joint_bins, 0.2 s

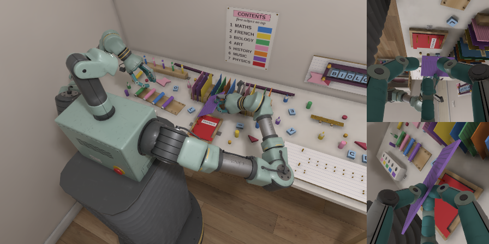R joints 29 61 -25 115 -94 72 -72, 449 -207 177, 24 81 -54, 1 -56 -83, 1, tips 0 -10 147, 6 5 146, -6 5 145. L joints 66 45 -40 131 -115 109 83, 381 107 272, 6 -57 -82, 82 50 -29, 29, tips 0 23 147, 19 -11 147, -20 -11 147. Torso joints 366. Base. Camera -272 -497 996, 52 36 -77, 46 -88 -10

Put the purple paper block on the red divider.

92 117 147 120 157 118 93 0 128 128 128 128 128 128 128 128 128 128 128 128 128 128 128 128 53 128 128 128 128 128 128 128 128 128 128 128 128 128
